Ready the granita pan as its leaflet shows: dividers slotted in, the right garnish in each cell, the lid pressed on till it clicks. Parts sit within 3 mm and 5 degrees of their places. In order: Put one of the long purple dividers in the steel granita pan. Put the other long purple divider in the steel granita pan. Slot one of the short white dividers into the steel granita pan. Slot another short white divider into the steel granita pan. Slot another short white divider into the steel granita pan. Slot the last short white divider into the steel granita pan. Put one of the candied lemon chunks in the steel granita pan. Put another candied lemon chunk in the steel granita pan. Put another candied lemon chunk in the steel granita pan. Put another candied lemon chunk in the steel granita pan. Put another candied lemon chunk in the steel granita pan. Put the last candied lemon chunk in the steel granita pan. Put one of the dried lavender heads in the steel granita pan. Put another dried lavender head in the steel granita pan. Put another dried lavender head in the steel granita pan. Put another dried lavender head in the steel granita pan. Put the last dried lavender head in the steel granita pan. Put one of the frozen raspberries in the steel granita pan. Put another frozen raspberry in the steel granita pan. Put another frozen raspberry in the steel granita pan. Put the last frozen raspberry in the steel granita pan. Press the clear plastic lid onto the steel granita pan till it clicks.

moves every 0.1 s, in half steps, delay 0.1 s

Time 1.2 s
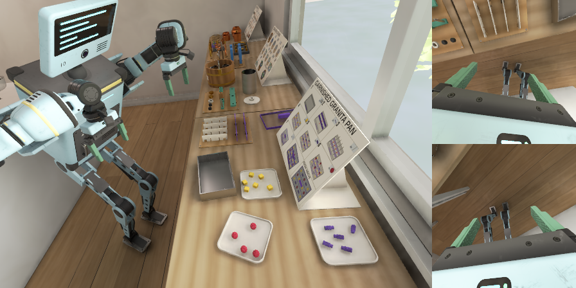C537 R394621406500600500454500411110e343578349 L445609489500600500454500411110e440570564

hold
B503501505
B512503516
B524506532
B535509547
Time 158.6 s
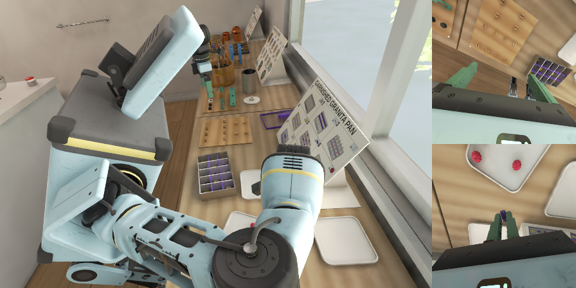C537 R532652346501600500459500591011e502581276 L477609474500600500524500403110e420577522

R463500514500428500500
R465500514500428500500e501494504
R465500516500426500500
R466500518500426500500
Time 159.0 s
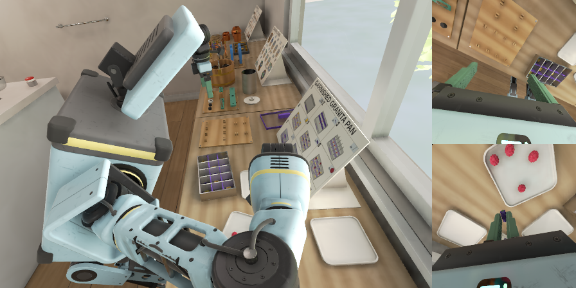C537 R524652349501600500417500556011e502581276 L477609474500600500524500403110e420577522

R466500518500426500500
R468500519500426500500
R468500521498428500500e509494516
R469500523498428500500e511490520
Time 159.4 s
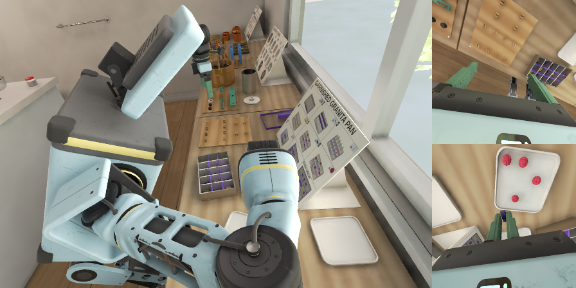C537 R516652353501600501400501503011e504582278 L477609474500600500524500403110e420577522

R471500525500428500500e511494520
R473500526500428500500e512500523
R473500526500428500500e512500523
R475500528500430500500e513500527
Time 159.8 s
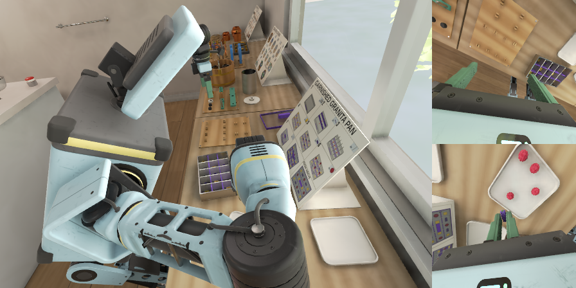C537 R509652359501600500417501444011e507580285 L477609474500600500524500403110e420577522

R475500528500430500500e513498529
R476500530500428500500e514500535
R476500532500426500500e514498535
R478500533500426500500e513500539
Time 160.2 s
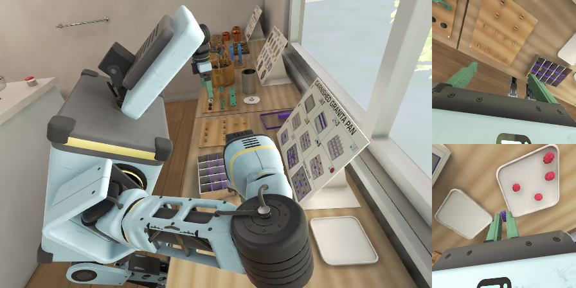C537 R504652365501600500453501412011e509580290 L477609474500600500524500403110e420577522

R479500535500426500500e513500539
R479500535500426500500e513502541
R481500537500428500500e513504541
R483500538500428500500e511500543
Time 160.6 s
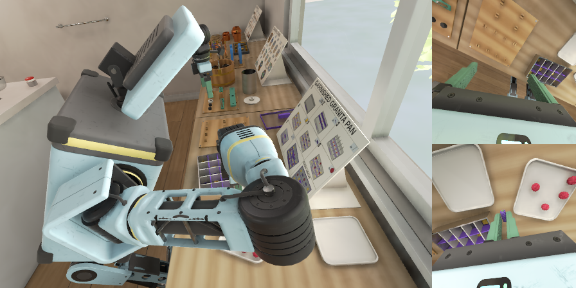C537 R500652373501600500508500400011e513580299 L477609474500600500524500403110e420577522

R483500540500426500500
R483498540500426498500
R484500542500426498500
R486500542500426500500
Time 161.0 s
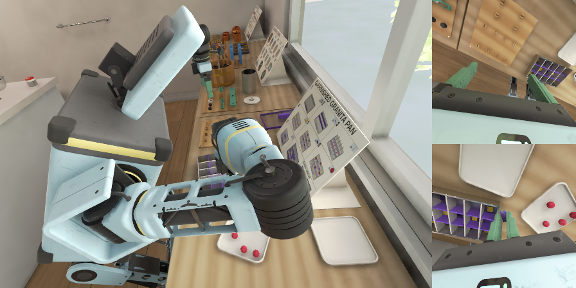C537 R496652382501600500560500420011e515581308 L477609474500600500524500403110e420577522

R484500542500426500500e503500549
R484500544500426500500
R486502542500428498500
R487506540500430498500
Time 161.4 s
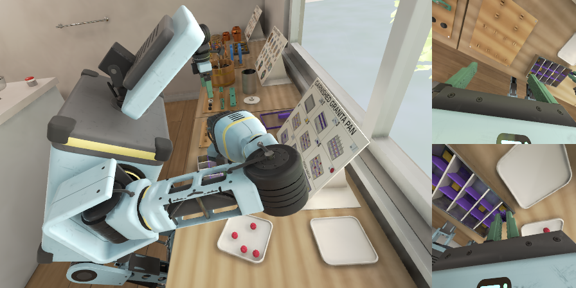C537 R493652391501600500593499464011e516582319 L477609474500600500524500403110e420577522

R488510534500442500500
R494518523500462500500
R498518512500480500500
R499508504500492500500
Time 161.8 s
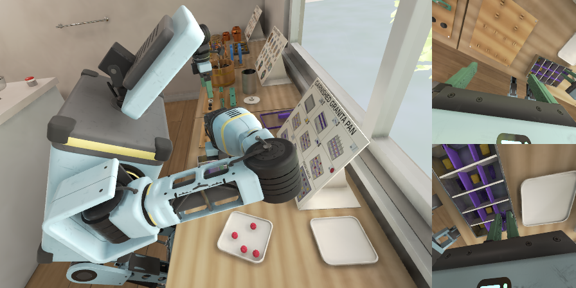C537 R490655399501600500600499506011e517585327 L477609475500600500524500403110e420577522

hold
hold
R500508498
R500518498
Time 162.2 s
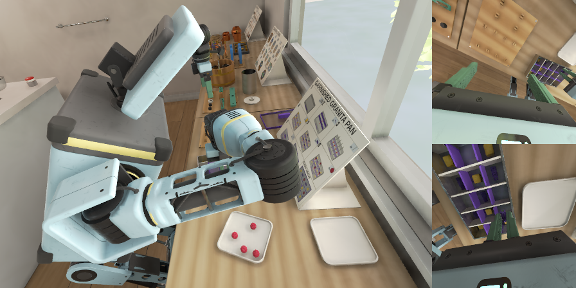C537 R490656399501600500600499510011e517586328 L477609474500600500524500403110e420577522

R500524500500498500500e501506504
R500528500
R500532500500500500500
R500534500
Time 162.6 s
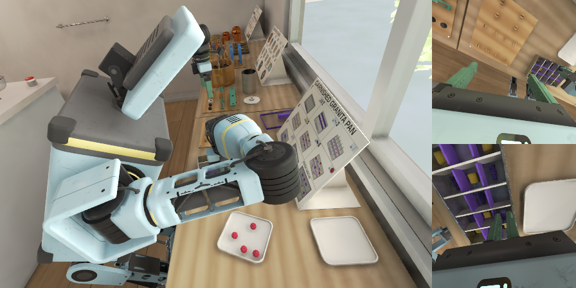C537 R490661399501600500599499511011e517588329 L477609475500600500524500403110e420577522

R500526500
R500516500
R500508500
hold
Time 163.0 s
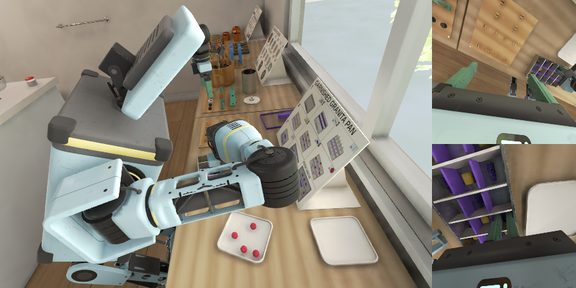C537 R490666399501600500599499510011e517592329 L477609474500600500524500403110e420577522

hold
hold
R500500500500500500510
R500500500500500500503
hold
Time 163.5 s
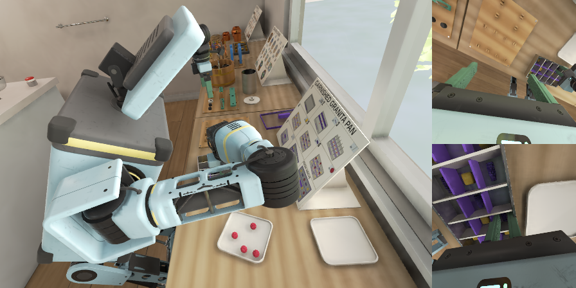C537 R490667399501600500599499510018e517592329 L477609474500600500524500403110e420577522

hold
R500490500
R500474500
R500460500
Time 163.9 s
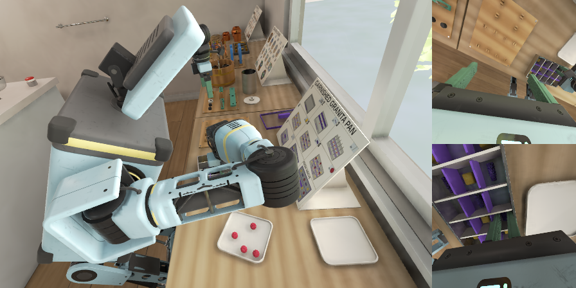C537 R490665399501600500599499510014e517591329 L477609474500600500524500403110e420577522

R500450500
R500440498
R500428498e491452492
R500420500
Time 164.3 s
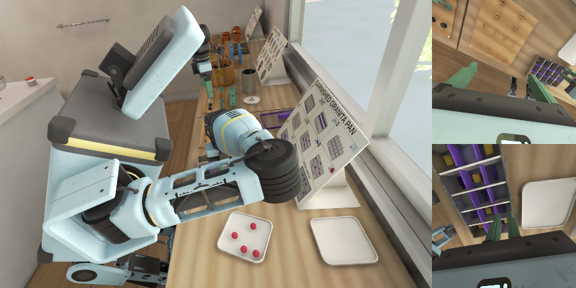C537 R490653399501600500599499510014e517586327 L477609474500600500524500403110e420577522

R500412500500502500500
R498412502500506500500
R497416504500512500500
R497438506500516502500
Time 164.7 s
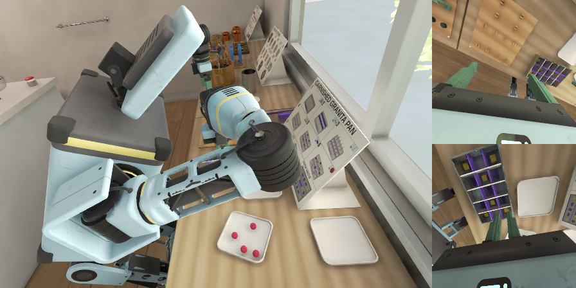C537 R490631399501600501600499505014e514573325 L477609474500600500524500403110e420577522

R495472507500520502500e491476504
R495494505500518500500
R497500504500510500500
hold
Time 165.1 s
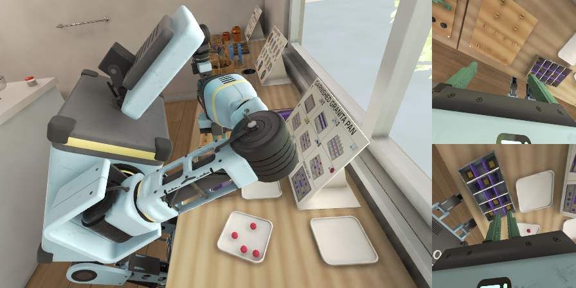C537 R489627400500600501600500494014e512570326 L477609475500600500524500403110e420577522

hold
hold
B500502498
B500505493
B499511487
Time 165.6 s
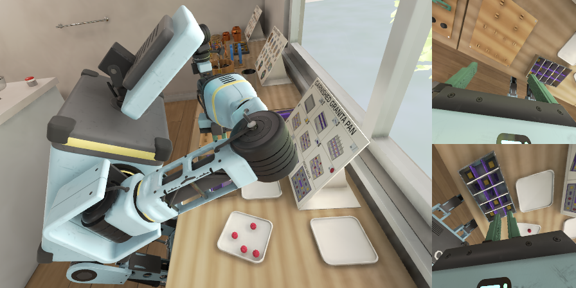C537 R489627400500600501600500493014e512570326 L477609474500600500524500403110e420577522

B499517480
B499522473
B499526467
B499529463
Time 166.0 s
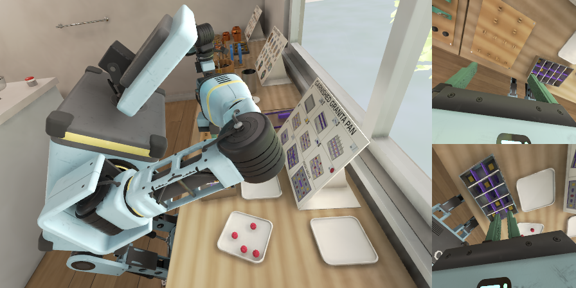C537 R488627402500600501599500486014e507570326 L481609477500600500517500401110e427577527

B499532459
B499534457
B499535456
B500535456
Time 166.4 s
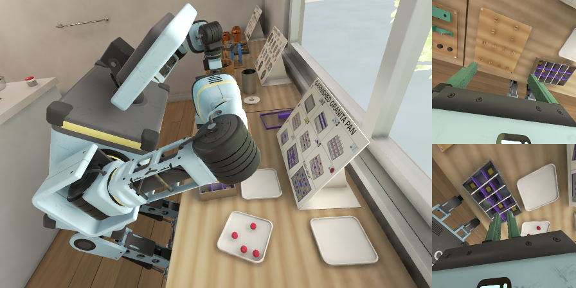C537 R487627405500600501597500474014e496570327 L490609480500600500505500400110e441577537

B500535457
B499533459
B499529463
R500500498 B499526467
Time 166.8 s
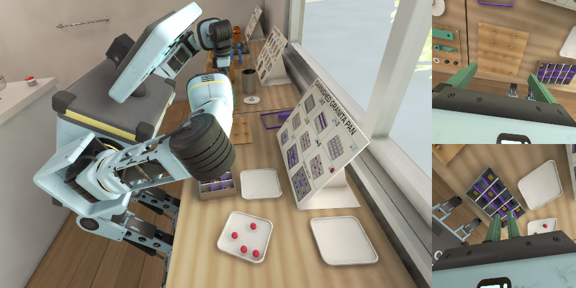C537 R486628408500600501592500461014e485570330 L499609482500600500492500400110e458577545

B499521473
B499517479
B500511486
B500506493
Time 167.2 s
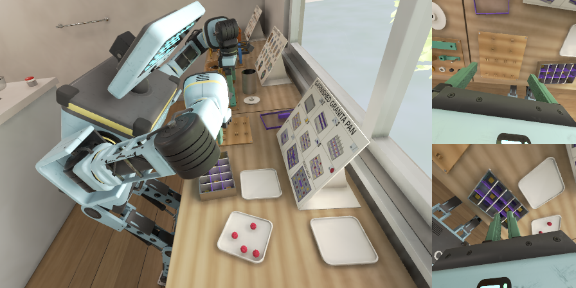C537 R486628410500600500589500455014e478570332 L504609483500600500484500401110e470577548

hold
hold
hold
hold
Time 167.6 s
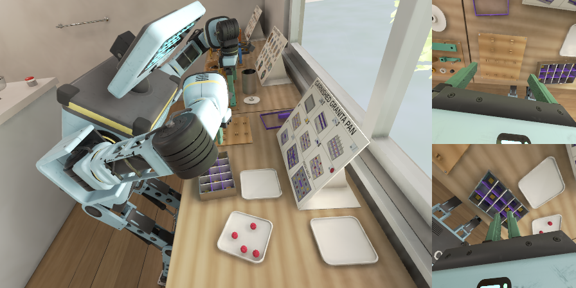C537 R486628410500600501589500454014e477570333 L504609482500600500483500401110e472577549

R501500498500502500500
R506504484500510500500
R512508466500520500513
R519514444500534500500
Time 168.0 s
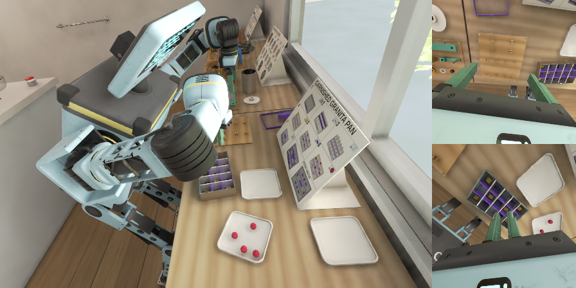C537 R487628407500600500586500449015e477570331 L504609483500600500483500401110e472577549

R529518423500548500500
R534522410500556502500e464510426
R534522403500560502500
R536522403500560500500
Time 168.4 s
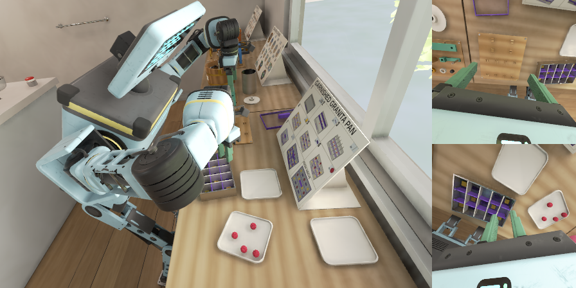C537 R493632390500600501562501421027e471572318 L504609482500600500483500401110e472577549

R536522403498562500500
R535524405498560500500e458516444
R535528407500558500500e460516452
R534532412500556500500e463518457
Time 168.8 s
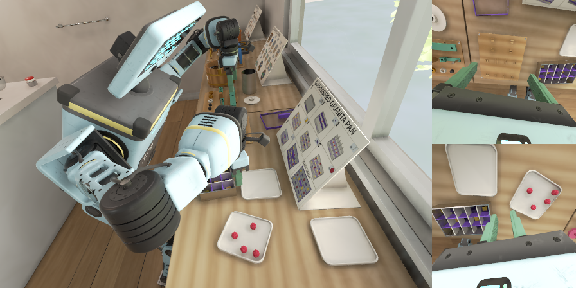C537 R500638368500600501520501402027e461577303 L504609483500600500483500401110e472577549

R531540416500552500500
R528552429498544500500
R522562445498534500500
R512560466500522500500
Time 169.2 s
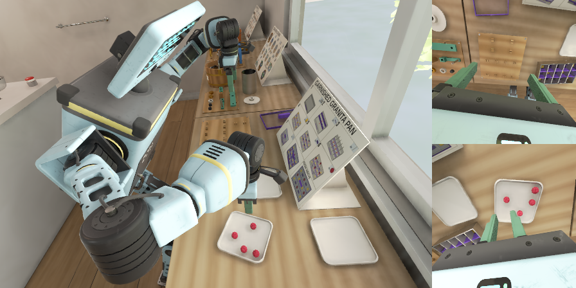C537 R507648351499600500483500402027e455582295 L504609482500600500483500401110e472577549

R504548485500510498500
R501528496
R500510500500500500500
hold
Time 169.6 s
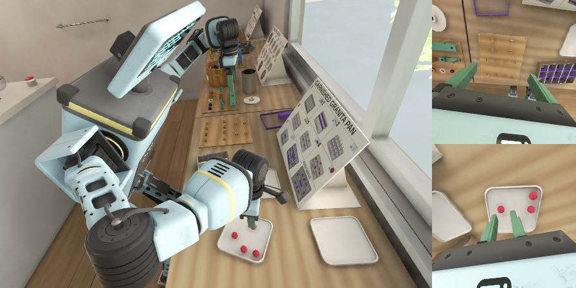C537 R508657347500600500475500403027e454587294 L504609483500600500483500401110e472577549

hold
R501506504
R500516510
R500526510
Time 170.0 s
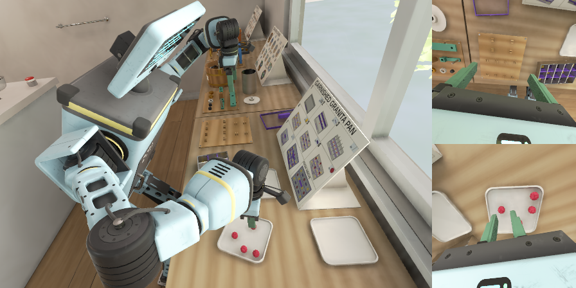C537 R508658348500600500475500403027e454588294 L504609482500600500483500401110e472577549

R500530510e510504508
R501536506
R500536502
R500522500
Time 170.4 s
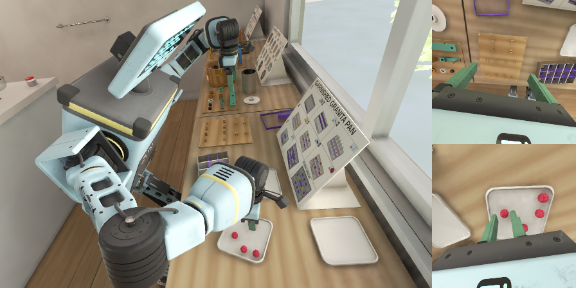C537 R508665350500600500476500403027e457589295 L504609483500600500483500401110e472577549

R500508500
hold
hold
R500498498500500500497
hold
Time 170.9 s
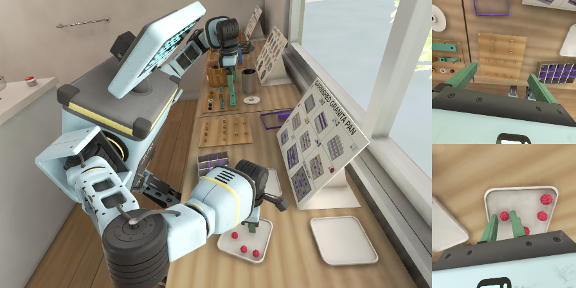C537 R508667350500600500476500403027e457591296 L504609483500600500483500401110e472577549

R500500500500500500497
hold
R500500500500500500497
hold
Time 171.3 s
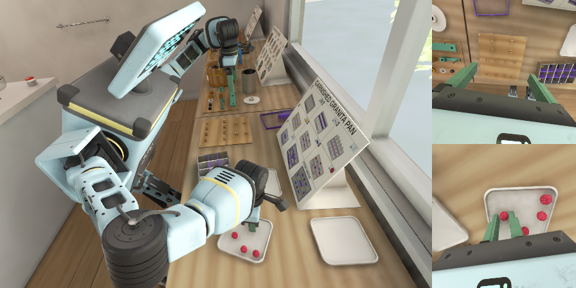C537 R508667350500600500476500403021e457591295 L504609483500600500483500401110e472577549

R500500500500500500497
hold
R500496500
R500468500500500500497
R499440502
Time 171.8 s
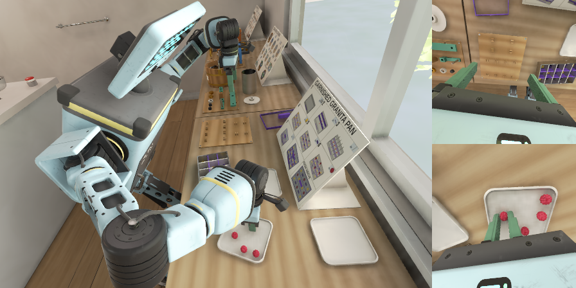C537 R508666350500600500476500403017e457591295 L504609483500600500483500401110e472577549

R490434519500508500500
R483446539499518502500
R477466559499526504500e525474529
R470486573499532506500e534476537
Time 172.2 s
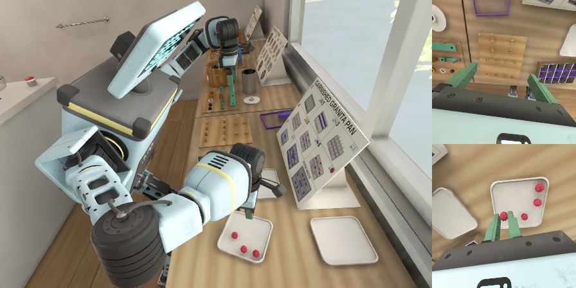C537 R506654354500600500469500405017e457585296 L504609482500600500483500401110e472577549

R467496578499536504500
R465500578497536505500
R466500580498536507500
R466498580498536507500
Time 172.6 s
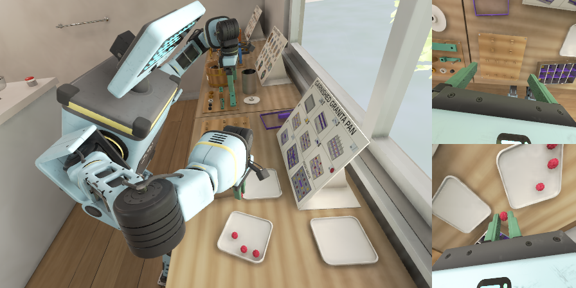C537 R500652371496600499446497416017e465581305 L504609482500600500483500401110e472577549

R467498578499536504500e537486559
R467498578499536504500e533482560
R467498578497536505500
R467498578495536505500
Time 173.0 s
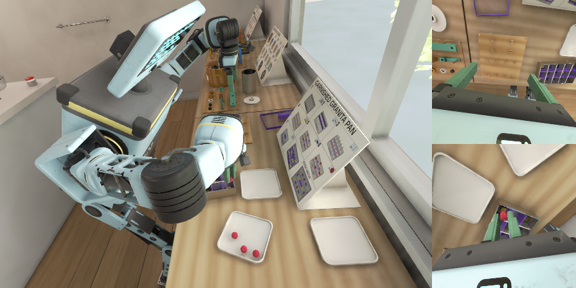C537 R493651388492600499425493434017e473578318 L504609482500600500483500401110e472577549

R468498580497536503500
R466498580497536503500
R465498578495534505500e520486575
R467498578495534505500
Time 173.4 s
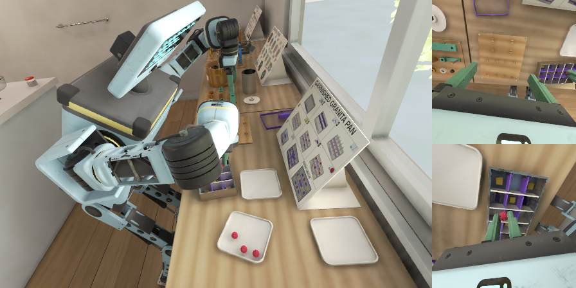C537 R485651406489599498410489457017e480576333 L504609483500600500483500401110e472577549

R469500577495536503500
R468502573495534503500
R476510555497524503500
R486518536499516502500
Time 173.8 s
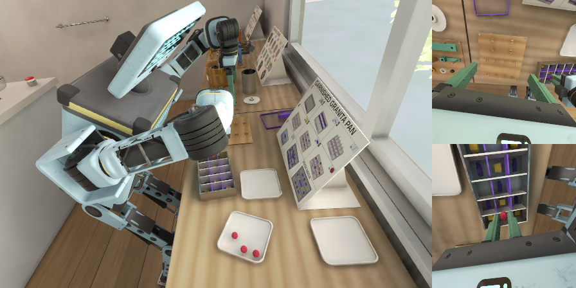C537 R478651423485599497403485483017e483574351 L504609483500600500483500401110e472577549

R494514516
hold
R500500500
hold
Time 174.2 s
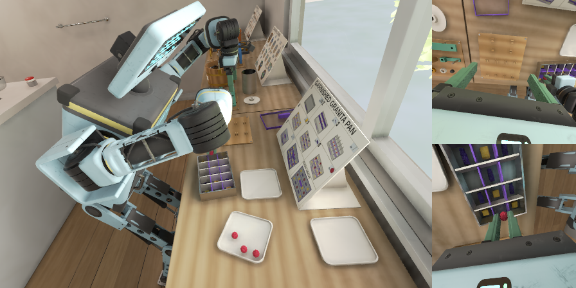C537 R476654428484599497402483490017e484576356 L504609482500600500483500401110e472577549

R500502500
R500518500
R501534498
R502532500502502500500
R502520501
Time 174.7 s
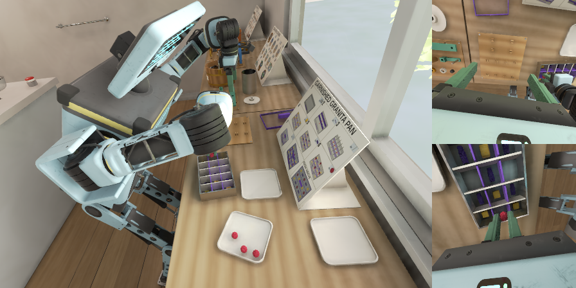C537 R477657428484599497402484490017e485578356 L504609483500600500483500401110e472577549

R504508499
R504504501501500496500
R502506500502500483500e494476508
R500510500502500475500
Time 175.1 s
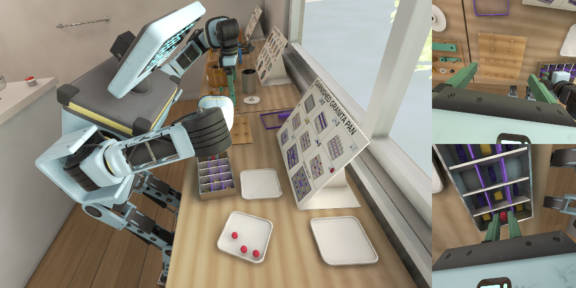C537 R477660428485599499402485490017e485579356 L504609482500600500483500401110e472577549

R500516500501500479500
R500518500501500487500
R500514500
R500510500
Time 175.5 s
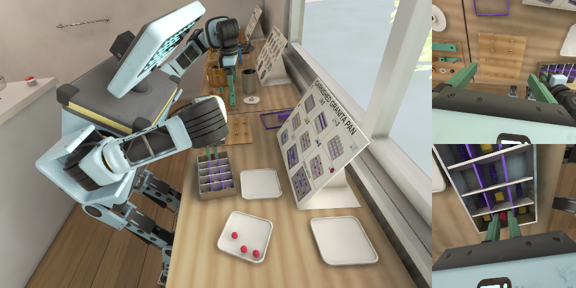C537 R477663428500600500400500490017e484574359 L504609483500600500483500401110e472577549

R500506500
hold
hold
R500502500500500500503
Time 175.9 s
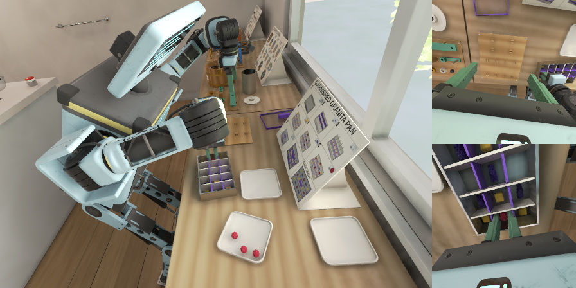C537 R477664428500600500400500490017e484575359 L504609483500600500483500401110e472577549

hold
hold
hold
R500500500500500500497
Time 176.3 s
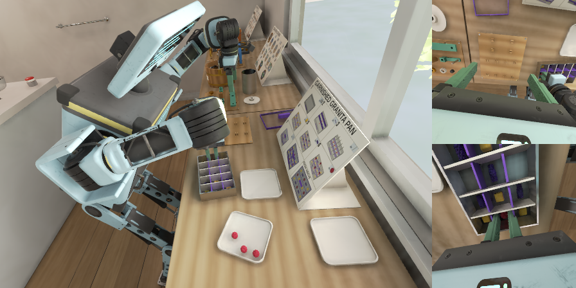C537 R477665428501600500400500490018e484575359 L504609483500600500483500401110e472577549

hold
hold
hold
R500468500
R501438494
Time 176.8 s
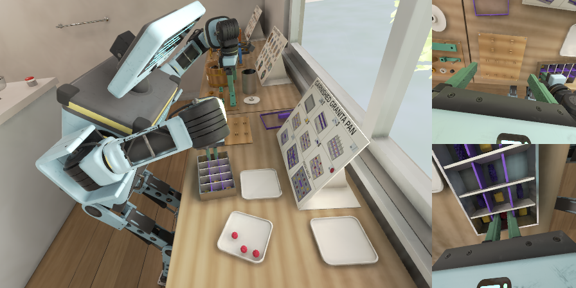C537 R477664428500600500400500490015e484575359 L504609483500600500483500401110e472577549

R508444463500500500497e484462452
R514468431500500500512
R519486409
R521496398
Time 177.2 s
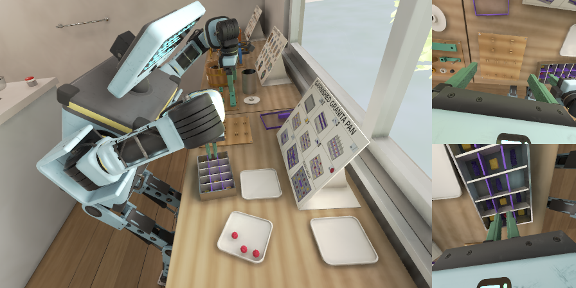C537 R479654420501600500400501490018e481568349 L504609483500600500483500401110e472577549

R522500394e470502394
R522500394e461500398
R523500392e453502400
R524500393500500500500e448510404
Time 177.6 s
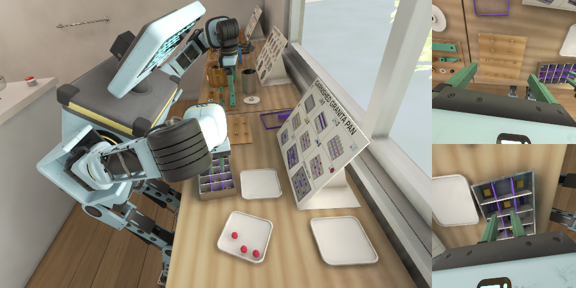C537 R483653397501600500400501490027e474569326 L504609483500600500483500401110e472577549

R522500394e443514409
R522502394e438516414
R524502393e436518423
R524500393e433522428
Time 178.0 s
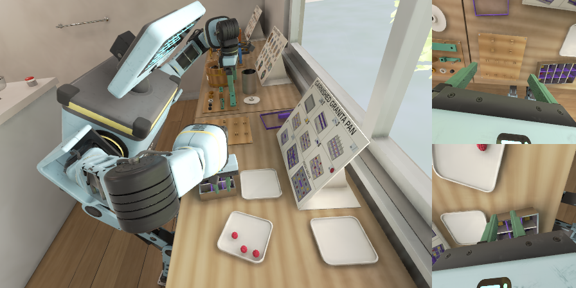C537 R488653373500600501401501490027e461571305 L504609482500600500483500401110e472577549

R524500393e434540432
R521504400e438544441
R517512424e456530461
R511518452e477514483
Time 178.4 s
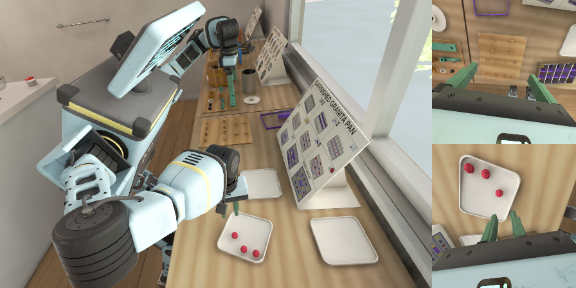C537 R492654350500600501400500490027e446579290 L504609482500600500483500401110e471577549

R505514478e490506492
R501506494
R500500500
hold
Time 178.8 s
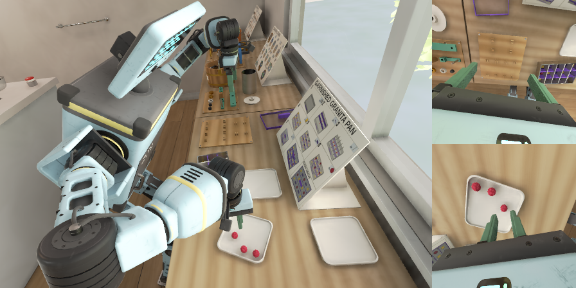C537 R493656343500600500400500490027e443581288 L504609483500600500483500401110e472577549

hold
hold
R500524500
R500546500
R500550500
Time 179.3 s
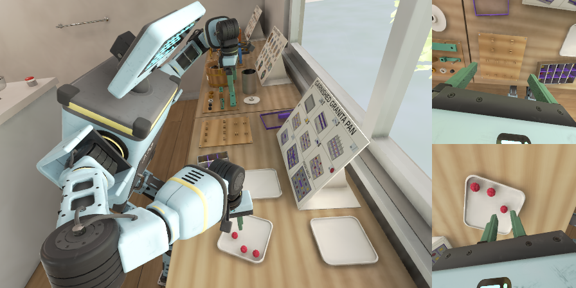C537 R493660343500600500401500490027e443582288 L504609483500600500483500401110e472577549

R502540500
R500524500
R500508500
hold
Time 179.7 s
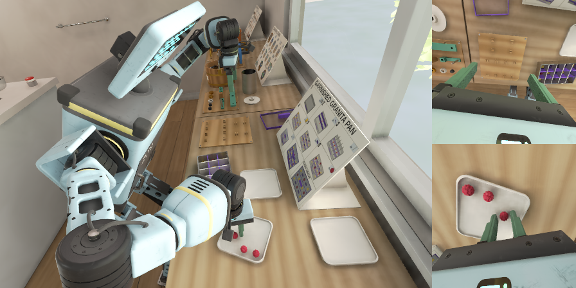C537 R494667343500600500400500490027e445586288 L504609482500600500483500401110e472577549

hold
R500500500500500500497
hold
R500500500500500500497
hold
